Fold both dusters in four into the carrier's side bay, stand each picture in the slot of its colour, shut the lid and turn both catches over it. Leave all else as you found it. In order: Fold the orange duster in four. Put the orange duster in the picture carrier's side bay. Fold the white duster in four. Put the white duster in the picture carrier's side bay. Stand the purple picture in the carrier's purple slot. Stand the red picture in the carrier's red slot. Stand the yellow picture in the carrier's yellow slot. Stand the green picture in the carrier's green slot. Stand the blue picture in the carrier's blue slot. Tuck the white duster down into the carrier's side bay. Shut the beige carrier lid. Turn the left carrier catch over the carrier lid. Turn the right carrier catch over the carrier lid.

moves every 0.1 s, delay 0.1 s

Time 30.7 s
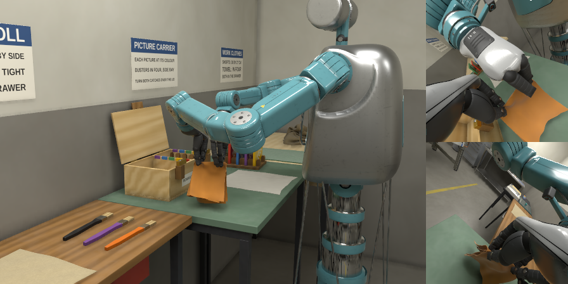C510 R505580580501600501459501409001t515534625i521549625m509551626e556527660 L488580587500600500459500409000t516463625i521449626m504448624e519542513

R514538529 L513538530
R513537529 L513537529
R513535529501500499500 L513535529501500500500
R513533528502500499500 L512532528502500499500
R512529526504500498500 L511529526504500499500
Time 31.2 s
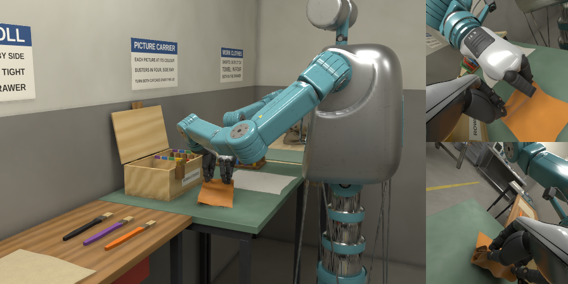C510 R512597595501600500459501409001t515534625i521549625m509551626e564538674 L495597602501600500459500409000t516463625i521449626m504448624e522551525

R510524524505500498500i497480490 L510524524506500498500
R508514517505500498500t503524490i499491495m496495496 L508514517505500498500t501479491i498512495m501500499
R505505510t501502497i500509500m495511499 L505504510503500499500t499501498i500492500m500487501
R502500507503500499500t500486499i500522501m498518500 L502500506502499500500t499516500i500482500m500481501
R502499506503500498500t501481500i499521500m498520500 L502500506502499499500t499520500i501478500m500484501
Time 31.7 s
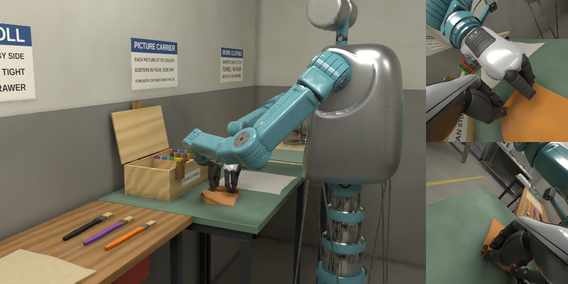C510 R517609607503600507459508409002t514536624i522552625m506554625e568541679 L500609615504600507459508409002t516463624i520448626m504444624e525557532

R502498506i499519500m499515500 L503499506503500499500i500481500m500487501
R504495507502500499500t500493500i499508499 L503496505t500499500i500499499m500502500
R512483513i500503500 L504487498500500500500t500499500i500499499m500499500
R521473521t500501500m501500500 L504480490498500501500t500503500i500496500m500496500
R527474529500501500500t500495500i500505500m500505500 L504480482496500502500
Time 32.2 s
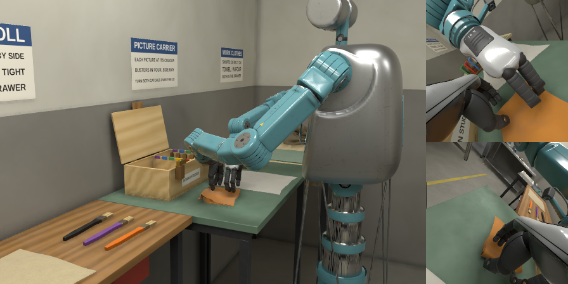C510 R519607611505599511460512409041t515518624i521575625m504575625e569538683 L501608617505599510460511409034t515478624i521429625m504429625e526557532

R529482534500504500500t500494500i500506500m500506500 L505484478495500502500
R524491535499512500500 L506491474495500502500
R517498531499518501500 L506495475495500502500
R509501520500515501500 L504498482496500501500
R504500509500508500500 L502499490497500500500
